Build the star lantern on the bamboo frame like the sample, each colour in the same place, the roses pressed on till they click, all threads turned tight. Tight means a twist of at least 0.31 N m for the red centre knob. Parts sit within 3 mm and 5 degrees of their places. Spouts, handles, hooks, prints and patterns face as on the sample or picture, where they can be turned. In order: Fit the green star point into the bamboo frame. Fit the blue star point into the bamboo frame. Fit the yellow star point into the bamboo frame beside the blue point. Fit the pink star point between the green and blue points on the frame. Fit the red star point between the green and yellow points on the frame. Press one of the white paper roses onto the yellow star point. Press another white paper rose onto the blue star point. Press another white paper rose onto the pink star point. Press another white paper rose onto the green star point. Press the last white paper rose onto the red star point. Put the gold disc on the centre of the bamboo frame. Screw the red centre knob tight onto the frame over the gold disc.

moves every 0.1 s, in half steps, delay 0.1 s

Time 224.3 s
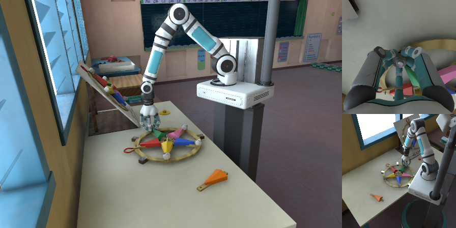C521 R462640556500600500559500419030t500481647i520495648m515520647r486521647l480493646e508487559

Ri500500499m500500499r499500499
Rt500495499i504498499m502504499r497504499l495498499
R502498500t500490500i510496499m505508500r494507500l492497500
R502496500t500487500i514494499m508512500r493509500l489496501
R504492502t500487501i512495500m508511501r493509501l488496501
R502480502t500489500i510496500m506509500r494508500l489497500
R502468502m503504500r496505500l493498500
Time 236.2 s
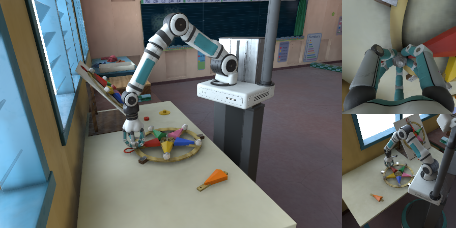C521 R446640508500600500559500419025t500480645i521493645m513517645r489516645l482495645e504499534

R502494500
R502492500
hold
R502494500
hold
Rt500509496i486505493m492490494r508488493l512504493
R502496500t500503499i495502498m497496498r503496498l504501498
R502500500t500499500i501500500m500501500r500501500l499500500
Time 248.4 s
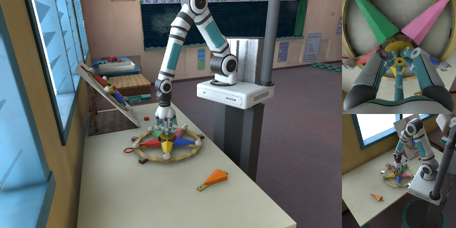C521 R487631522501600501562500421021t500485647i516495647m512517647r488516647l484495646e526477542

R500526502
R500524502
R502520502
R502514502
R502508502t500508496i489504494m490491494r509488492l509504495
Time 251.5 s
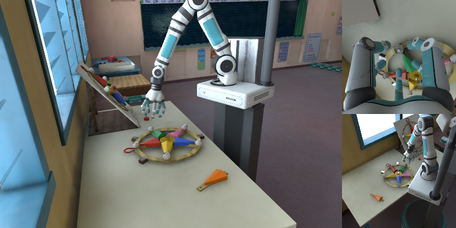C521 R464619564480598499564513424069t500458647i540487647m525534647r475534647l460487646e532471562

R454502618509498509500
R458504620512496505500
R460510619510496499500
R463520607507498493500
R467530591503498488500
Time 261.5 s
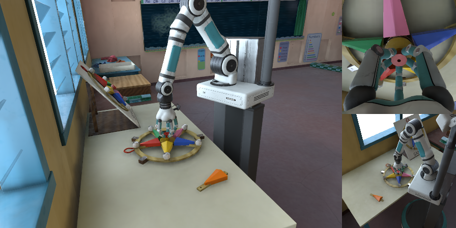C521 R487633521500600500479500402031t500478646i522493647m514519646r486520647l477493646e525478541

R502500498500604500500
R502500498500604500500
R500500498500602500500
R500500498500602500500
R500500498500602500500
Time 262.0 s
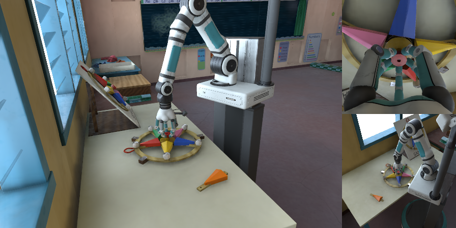C521 R487633521500600500407501464031t500478646i522493647m514519646r485520647l477493646e525478541

R500500498500602500500
R500500500500602502500
R498500500500604502500
R498500500498604500500
R498500500498602500500
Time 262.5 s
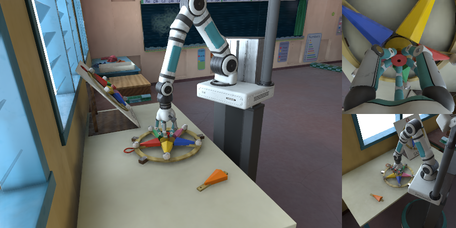C521 R487633521500600500418500558031t500478646i522493647m514519646r485520647l477493646e525478540

R498500500500602500500
R498500500500602500500
R498500502500602502500
R498500502500604502500
R500500502500604500500
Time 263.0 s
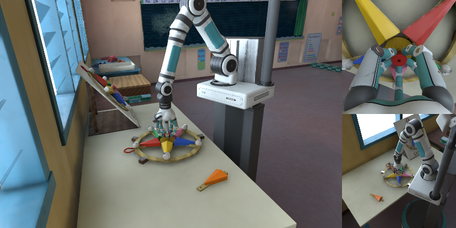C521 R487633521500600500503500600031t500478646i522493647m514519646r485520647l477493646e525478541

R500500502500602500500
R500500502500588500500i485508491
R500500502500568500500
R500500502500542502500
hold
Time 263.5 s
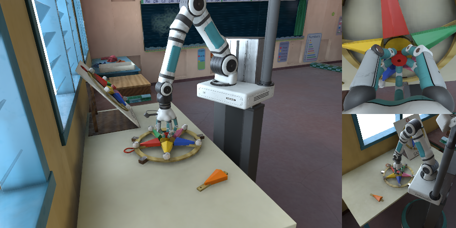C521 R487633521500600500574500567031t500478646i522493647m514519646r486520647l477493646e525478541

hold
R500500502500498500500t500509495i486507492m492489493r511489493l514502493
R502500502500496500500t500504498i494503497m496495497r505495497l506501497
R502500502500494500500t500499500i500499500m500499500r501500500l500500501
Rm501500500r500501500l499500500
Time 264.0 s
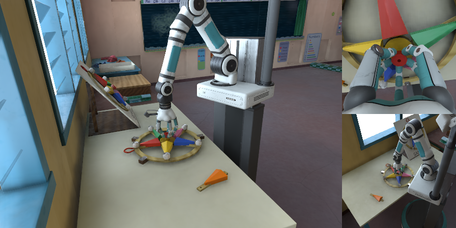C521 R487633521500600500575500566032t500477646i523493647m514520646r485520647l477493646e525478541

R502500500500496500500t500499500i501500500m501500500r500501500l499500500
R502500500498492500500m501501500r500501500
R502500502498474500500t500498500i502500500m501501500r499502500l498500500
R502498502500450500500t500494500i505498500m503504500r497505500l495498500
R502498502500426500500t500492499i505498499m503505499r496505499l495498500
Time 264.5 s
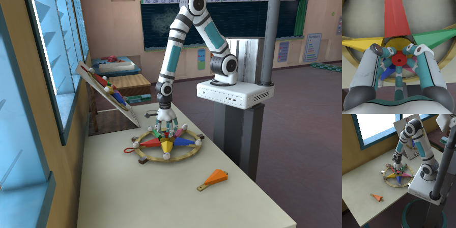C521 R487633521500600500563500577037t500475647i525492647m516521647r484522647l475493647e525478541

R502498502500408500500t500494500m503504500r498503500
R500498502500400500500t500498500i502499500m501502500r499501500
R500498502500398500500r500499500
R502500502500396500500
R502500502500396500500
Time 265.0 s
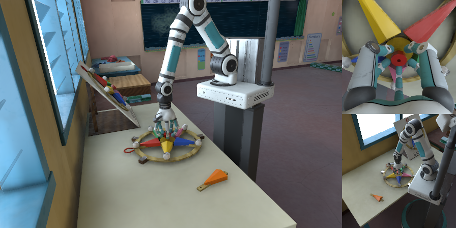C521 R487633521500600500478500598047t500469646i530490647m518526647r481526647l471491647e525478541

R502498502500398500500
R500498502498398500500
R500498502498398500500
R500498502500398500500
R502498502500398500500
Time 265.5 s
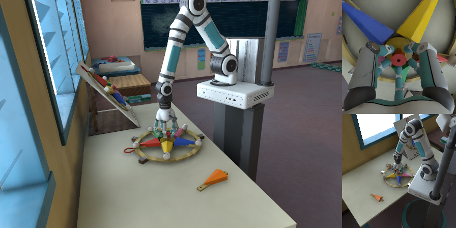C521 R487633521500600500403500526047t500469646i530490647m518526647r481525647l471491647e525478541

R502500500500398500500
R502500502500398500500
R500498502500398500500
R500498502500398500500
R502498502500398500500
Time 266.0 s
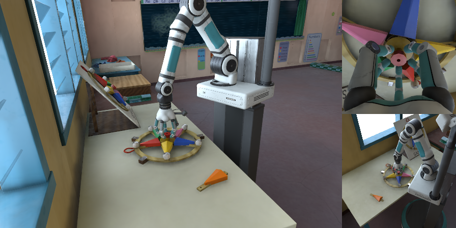C521 R487633521500600500419500442047t500469646i530490647m518526647r481525647l471491647e525478541

R502498502500398500500
R502498502500398500500
R500498502500398500500
R500500502500398500500
R502500502500398500500
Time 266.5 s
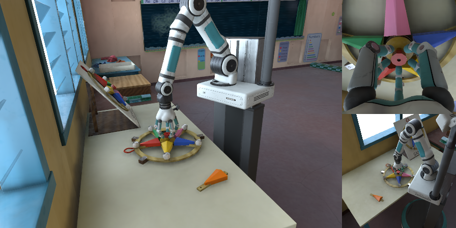C521 R487633521500600500503500400047t500469646i530490647m518526647r481525647l471491647e525478541

R502498500500398500500
R502498500500398500500
R500498502498398500500
R500498502498398500500
R502498502500398500500
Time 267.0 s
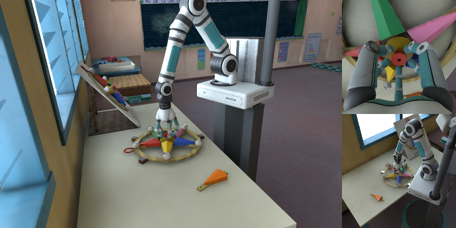C521 R487633521500600500585500447047t500469646i530490647m518526647r481525647l471491647e525478541

R502498502500398500500
R502498502500412500500
R500500502500432502500
R500500502500458500500
R502498502500484500500
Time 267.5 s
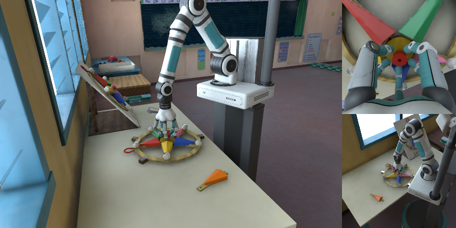C521 R487633521500600500597500525047t500469646i530490647m518526647r481525647l471491647e525478540

hold
hold
R502498502498504500500i499500500m500499500r501499500l501500500
R500498502498506500500t500504500i495501500m498497500r503496500l504501500
R500500502500506500500t500505500i495502500m497496500r504496500l505501500
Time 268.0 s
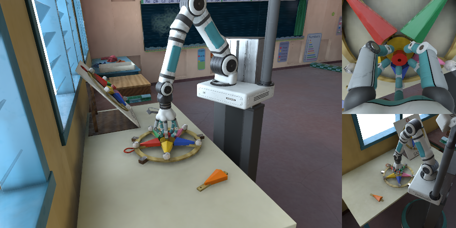C521 R487633521500600500596500526046t500469646i530490647m518525647r481525647l471491647e525478541

R502500502500510500500i495502500m497496500r504496500l505502500
R502498502500526500500t500505500i495502500m497496500r504495500l505502500
R502498502500548500500t500505500i495502500m497496500r503495500l505502500
R500498502500574500500t500501500i494502500m497496500r500499500l505502500
R502498502500594500500t500501499i497501498m499499499r501497498l502500499
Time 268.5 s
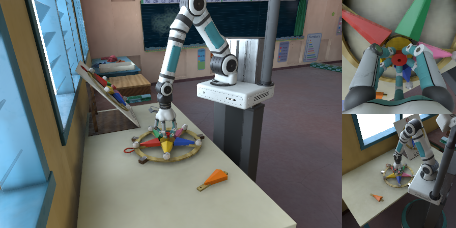C521 R487633521500600500599500488035t500475647i524492648m515520647r486521648l478493647e525478541

R502500502500602500500t500505497i492503495m496494496r505492495l507502496
R502500502500602500500t500510496i487505493m493490494r509487493l512503493
R500498502500602500500t500512495i484507492m491487493r510485492l516505492
R502498500500604500500m491488493
R502498500500604500500i485507492r509485492
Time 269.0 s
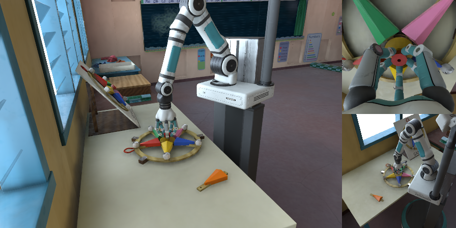C521 R487633521500600500554500416032t500476646i522491647m514519646r487520647l478493646e525478541

R502498502500602500500m491489493l515504492
R502498500500602500500
R502498500500604500500
R500498502500604500500
R502498500500602500500
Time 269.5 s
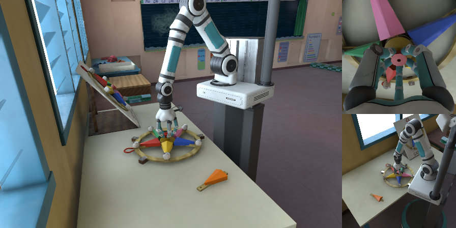C521 R487633521500600500459500409031t500476646i522491647m513519646r487520647l478493646e525478540

R502498500500602500500
R502498500498602500500
R502498500498602500500
R500498500500604500500
R500498500500604500500i486508493m493489494r508485492l516504492
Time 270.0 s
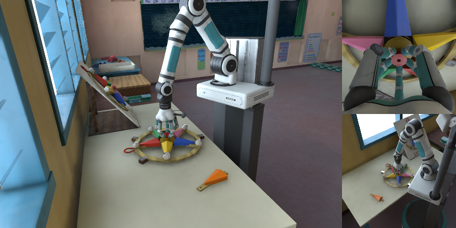C521 R487634521500600500401500483031t500476646i522492647m513519646r487520647l478493646e525478541

R502498500500602500500
R502498500500602500500
R500498500500604502500
R500498500500604502500
R500498500498602500500
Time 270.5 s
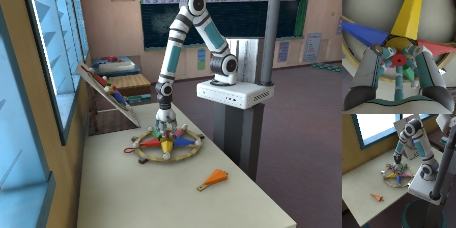C521 R487634521500600501432500573032t500476646i522492647m513519646r486520647l478493646e525478540

R500498500498602500500
R500498500500604500500
R500498500500604500500
R500498500500602500500
R500498500500602500500
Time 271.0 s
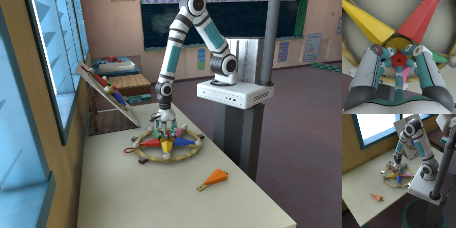C521 R487634521501600500524500597032t500476646i522492647m513519646r486520647l478493646e524478541

R500498500500588502500
R500498500500568502500
R500498500500542500500
hold
hold
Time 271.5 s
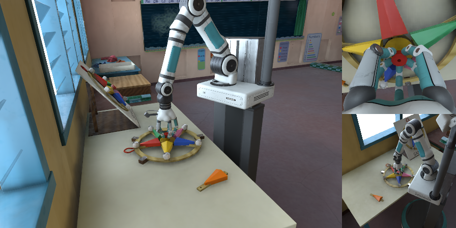C521 R487634521500600500577500564032t500476646i522492647m513519646r486520647l478493646e524478540

Ri487506493m494489494r507485493l514504493
R500498500500496500500t500504498i494503497m497495497r503493497l507502497
R500498500500494500500t500499500i500500501m500500501r501500500l500499500
R502498502500494500500i501500500m500501500r500501500l499500500
Rt500499500l499500500
R500500502500492500500i501500499m501500499r499500499
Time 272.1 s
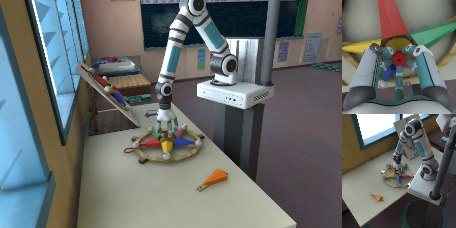C521 R487633521500600500575499566035t500475647i524492648m514521647r486521648l477493647e525478540

R500500502498472500500t500498499i501499499m502501499r499501499l498500499
R502500502498450500500t500494499i506498499m504504499r496505499l494498499
R502498502500426500500t500494500m505504500l493498500
R502498500500408500500t500497500r497503500l495498500
R500498500500400500500m501501500r499501500
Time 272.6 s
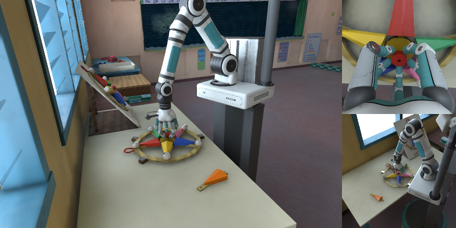C521 R487634521500600500545500589044t500470646i528491646m517524646r483525646l473491646e524478540

R500500502500398500500
R502500502498398500500
R502498502498398500500
R502498502500398500500
R500498502500398500500
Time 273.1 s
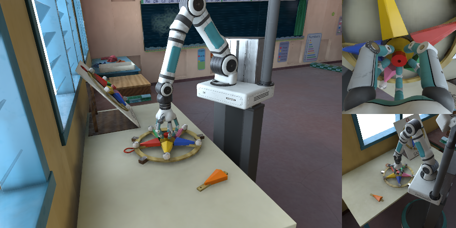C521 R487634521500600500452500588046t500469646i530490646m518525646r482526646l470490646e524478540

R500498502500398500500
R502498502500398500500
R502498502498398500500
R500498502498398500500
R500498502500398500500
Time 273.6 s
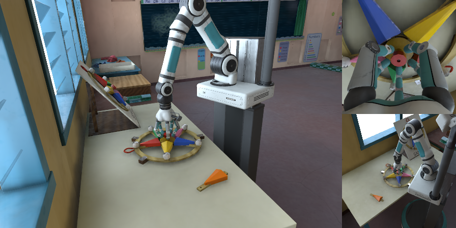C521 R487634521500600500400500508046t500469646i530490646m518525646r482526646l470490646e525478540

R502500502500398500500
R502500502500398500500
R502498502500398500500
R500498502500398500500
R500498502500398500500
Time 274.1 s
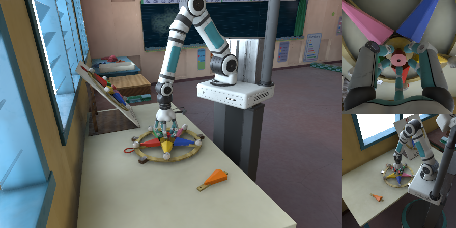C521 R487634521500600500438500422046t500469646i530490646m518525646r482526646l470490646e524478540

R502498502500398500500
R502498502500398500500
R502498502500398500500
R502500502498398500500
R500500502498398500500
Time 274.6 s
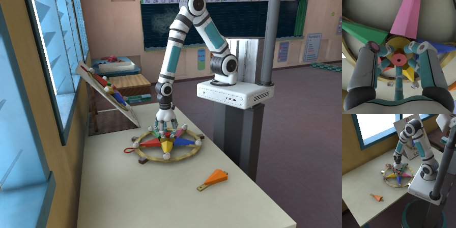C521 R487634521500600500531500405046t500469646i530490646m518525646r482526646l470490646e525478540

R500498502500398500500
R502498502500396502500
R502498500500398502500
R502498502500400500500
R500498502500412500500
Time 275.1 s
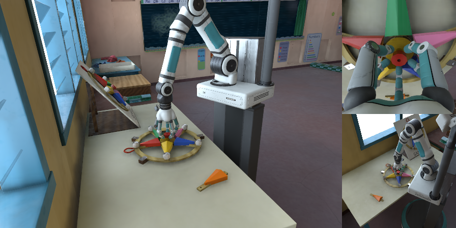C521 R487634521500600500596500473046t500469646i530490646m518525646r482526646l470490646e525478540

R500498502500432500500
R502498502500458500500
hold
hold
R500500502500504500500t500499500m501500500
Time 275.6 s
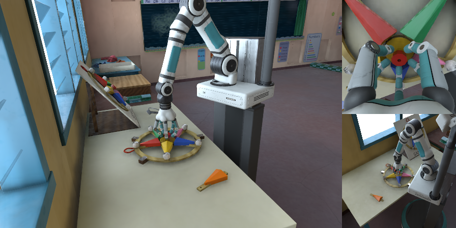C521 R487634521500600500596500526046t500469646i530490646m518525646r482526646l470490646e525478540

R500500502500506500500t500503500i497501500m498498500r502497500l503501500
R502498502500506500500i496501500m498497500r503496500l504501500
R502498502498508500500
R502498502498526500500t500504500i496501500m498497500r503496500l504501500
R500498502500550500500i496501500m498497500r503496500l504501500
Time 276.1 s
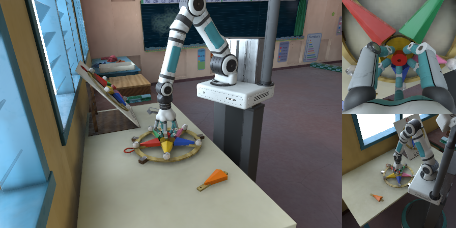C521 R487634521500600500598500521040t500472646i527491646m517523646r484523647l473491646e525478540

R500498500500574500500t500504500i496502500r503496500l504501500
R502500500500592500500t500504500i496502500m498497500r500499500l504501500
R502500502500600500500t500499500i500501500m498497500l504502500
R502500502500602500500m499499500l504502500
R502500502500604500500t500504498i494502497m498497498r503493497l504502498
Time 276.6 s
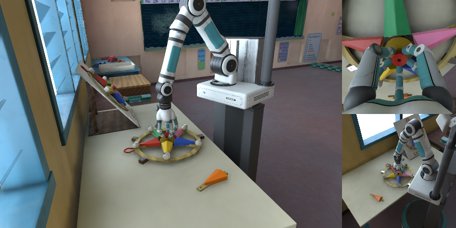C521 R487634521500600500587500451035t500474647i524492647m515520647r486521647l477492647e525478541

R502500502500604500500t500509497i488504495m494492496r507489495l510503495
R502500502500602500500t500512495i483506492m491488493r510485492l515505492
R502498502500602500500i485506492l515504492
R502498500500602500500
R500498500500602500500
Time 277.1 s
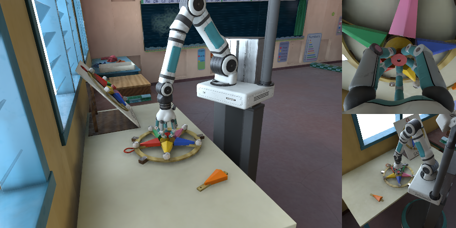C521 R487634521500600500507500400032t500476646i522492646m514519646r487520647l478493646e525478540

R500498502500604500500i486507493m492490494
R502498502500604500500
R502498500498602500500
R502498500498602500500
R502498500500602500500
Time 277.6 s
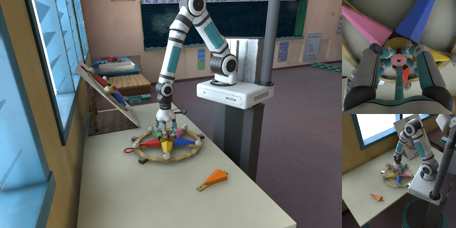C521 R487634521500600500420500439031t500476646i522492646m513519646r487520647l478493646e524478540

R502498500500602500500r508485492
R502498500500602500500
R500498500500604500500
R500498500498604500500
R502498500498602500500
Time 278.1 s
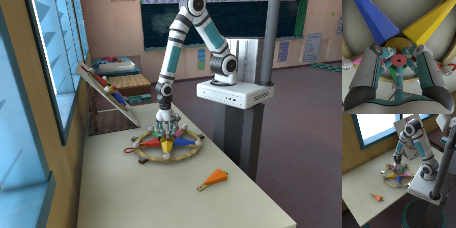C521 R487634521500600501406500533031t500476646i522492646m513519646r487520647l478493646e524479540

R502498500500602500500
R500498500500602500500
R500498500500602500500
R500498500500604502500
R500498500500604502500
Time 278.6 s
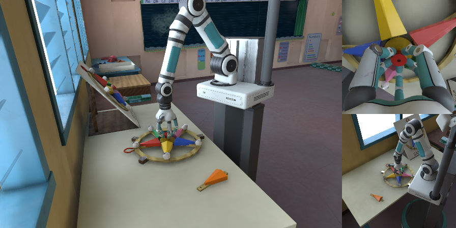C521 R487634521501600500475500597032t500476646i522492646m513519646r487520647l478493646e524479540

R500498500500602500500
R500498500500602500500
R500498500500588500500
R500498500500568502500
R500498500500542502500
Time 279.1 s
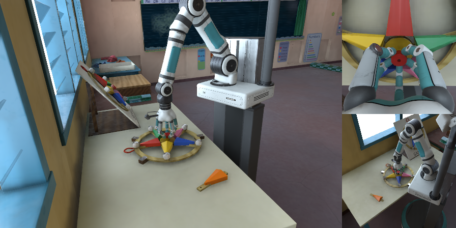C521 R487634521501600500563499577032t500476646i522492646m513519646r487520647l478493646e524479540

Rm494489494l514505493
hold
R500498500500500500500
hold
Ri487506493m494490494r507486492l513504493
Rt500504498i494503497m497495498r503493497l506502497
R500498500498496500500t500499500i500500501m499500500r500500501l500500501
R500498500498494500500i501500500m500501500r500501500l499500500
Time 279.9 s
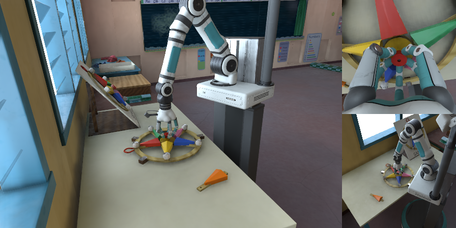C521 R487634521500600500577500564032t500476646i522492646m514519646r487520647l478493646e524479540

R500500502500494500500t500499500
Rt500499500i501499499m501500499r499500499l499500499
R502500500500494500500t500498500i502499500m502501500r499501500l498499500
R502498500500480500500t500495500i506498500m504503500r496504500l494498500
R500498502500458500500m504504500r496504499
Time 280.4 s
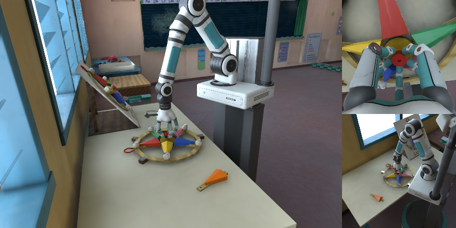C521 R487634521500600500574500568037t500473646i525492647m515521646r486522647l476493646e524479540

R500498502500432500500i504499500l496498500
R502500502498412500500r498501500
R502500502498402500500
R502498504500398500500
R502498502500396500500
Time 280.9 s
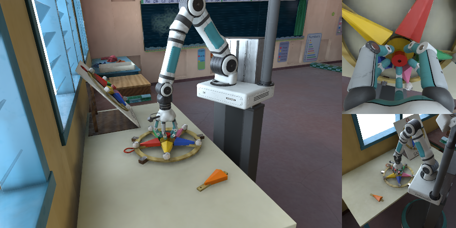C521 R487634521500600500515500599047t500469646i530490647m519525646r481526647l471491647e524479540

R500498502500398500500
R500498502500398500500
R502498502498398500500
R502498502498398500500
R500498502500398500500
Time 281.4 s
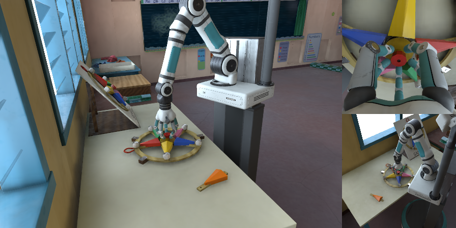C521 R487634521500600500425500567047t500469646i530490647m519525646r481525647l471491647e524479540

R500500502500398500500
R502500502500398500500
R502498502500398500500
R502498500500396500500
R500498500500396500500
